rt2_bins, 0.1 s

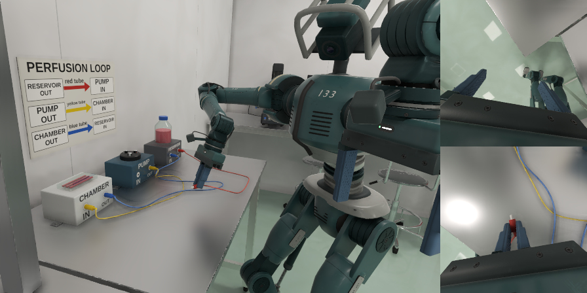R 398 -158 80, 37 6 -93, 15 -99 0, 12. L 380 446 294, 0 0 -100, 0 -100 0, 110. Base. Camera 684 646 454, -39 -88 -27, -92 39 5

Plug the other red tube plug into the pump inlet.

0 138 115 127 127 127 113 255 128 128 128 128 128 128 0 128 128 128
